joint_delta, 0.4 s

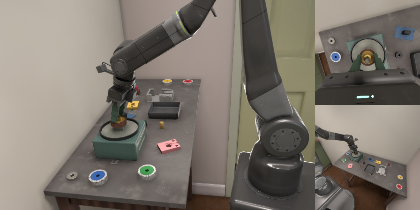R joints -11 25 94 -4 43 11, 565 19 1033, 31 1 -95, 4 -100 0, 37. Torso joints 468. Base. Camera 118 685 1447, 36 -82 -44, -93 -37 -7

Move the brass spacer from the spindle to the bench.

R500500499500501500478 B500500500
